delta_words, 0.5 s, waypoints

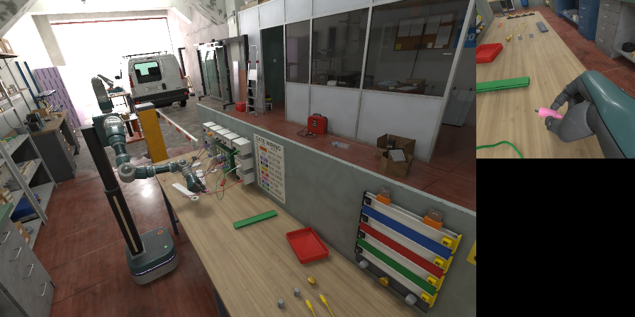R -289 767 1184, 68 73 -10, -5 -8 -100, 2, tips 16 36 123, 16 60 124, 7 45 63, -10 42 56, -22 42 51. Base. Camera 1763, -5 44 90, 99 11 0

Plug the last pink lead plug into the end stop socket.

R left 12 up 102 away 43 tipaway 1 ccw 3 tipright 4 close 2t502516494i503483494m500500500r499500500l501499500
